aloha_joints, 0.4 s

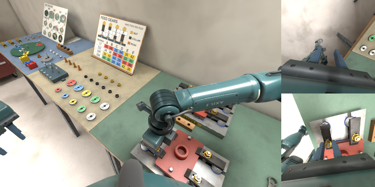R joints 84 30 -102 122 -103 80 -136, 325 -71 953, 0 0 -100, 76 -65 0, 25. L joints 78 88 -80 129 -91 89 -80, 319 355 1032, 0 0 -100, 86 -52 1, 41. Torso joints 474. Base. Camera 112 -4 1406, 72 -4 -69, -5 -100 0
[1.364, 1.542, -1.394, 2.260, -1.595, 1.546, -1.395, 0.37, 1.459, 0.525, -1.772, 2.135, -1.792, 1.403, -2.366, 0.23, 0.474, 0.000, 0.000, 0.000]

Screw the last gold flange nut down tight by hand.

[1.364, 1.542, -1.394, 2.260, -1.595, 1.546, -1.395, 0.37, 1.444, 0.527, -1.758, 2.135, -1.799, 1.416, -2.182, 0.06, 0.474, 0.000, 0.000, 0.000]
